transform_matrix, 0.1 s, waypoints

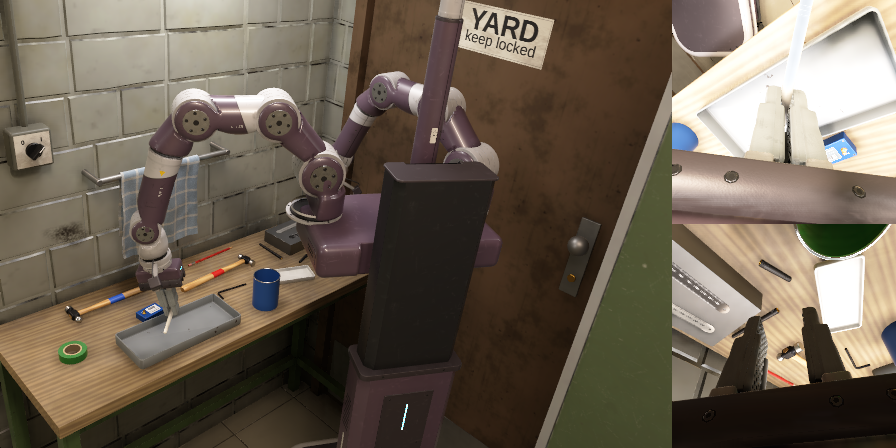R 436 71 144, 1 26 -97, -100 -4 -2, 32. L 69 511 126, -2 -22 -98, 25 94 -22, 8. Base. Camera -1143 556 1011, 84 -29 -47, -27 -96 11
right matrix: 0.046 -0.999 0.008 0.436 -0.966 -0.043 0.255 0.071 -0.255 -0.019 -0.967 0.144; gripper: 0.032
left matrix: -0.968 0.248 -0.019 0.069 0.246 0.944 -0.221 0.511 -0.037 -0.219 -0.975 0.126; gripper: 0.008
base: 0.000 0.000 0.000

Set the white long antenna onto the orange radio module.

right matrix: -0.252 -0.968 -0.008 0.422 -0.907 0.233 0.351 0.067 -0.338 0.095 -0.936 0.166
left matrix: -0.995 -0.099 -0.013 0.119 -0.088 0.937 -0.338 0.439 0.046 -0.335 -0.941 0.151; gripper: 0.000
